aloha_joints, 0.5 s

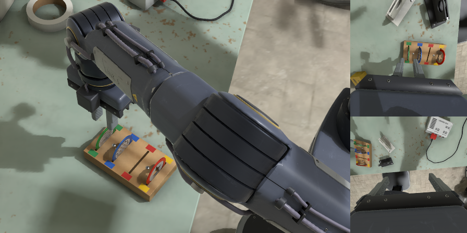R joints 13 14 25 87 -26 85 14, 443 -255 283, 0 0 -100, 0 -100 0, 110. L joints -12 56 21 68 -37 71 -68, 557 15 104, -1 0 -100, -94 34 1, 24. Torso joints 422. Camera 349 499 884, 9 -56 -83, -96 -26 7
[-0.205, 0.982, 0.358, 1.192, -0.649, 1.244, -1.192, 0.22, 0.232, 0.242, 0.432, 1.518, -0.446, 1.483, 0.251, 1.00, 0.422]

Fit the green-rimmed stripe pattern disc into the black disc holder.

[-0.200, 1.001, 0.350, 1.195, -0.658, 1.215, -1.190, 0.22, 0.233, 0.243, 0.432, 1.517, -0.446, 1.484, 0.250, 1.00, 0.422]
